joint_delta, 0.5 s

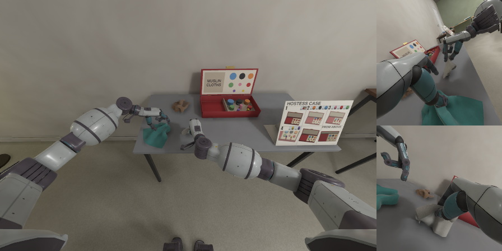R joints 46 36 -72 109 -29 -61 91, 683 -21 90, 59 14 -79, 80 0 60, 0, tips 21 46 155, 25 67 156, 9 56 78. L joints 51 45 -48 84 107 -58 -57, 687 176 117, -3 -34 -94, -33 89 -32, 53, tips 22 -8 153, 22 -108 155, 9 -54 93. Torso joints 554. Base. Head 0 48. Camera 126 0 733, 67 0 -74, 0 -100 0

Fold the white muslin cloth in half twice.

R477502498506451498519500t501518494i502485495m500500500 L500500500500500500500501t500501500i500500500m500500500 B500500500 E500500
